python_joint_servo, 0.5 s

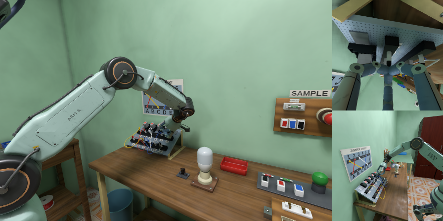R joints 18 36 76 55 68 144, 602 -10 123, 25 68 -69, -97 21 -14, 0, tips 0 -5 133, 4 6 133, -6 5 133. Torso joints 172. Base. Camera -100 -492 418, 82 55 -19, 55 -84 -5
arm.servo_j([0.314, 0.625, 1.333, 0.963, 1.187, 2.517])
arm.gripper.move(0.000)
arm.move_thumb(0.000, -0.005, 0.133)
arm.move_index(0.004, 0.006, 0.133)
arm.move_middle(-0.006, 0.005, 0.133)
torso.move(0.172)
base.move(0.000, 0.000, 0.000)

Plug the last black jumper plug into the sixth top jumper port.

arm.servo_j([0.317, 0.604, 1.358, 0.963, 1.192, 2.514])
arm.gripper.move(0.025)
arm.move_thumb(0.000, 0.015, 0.114)
arm.move_index(-0.021, -0.012, 0.103)
arm.move_middle(0.020, -0.012, 0.104)
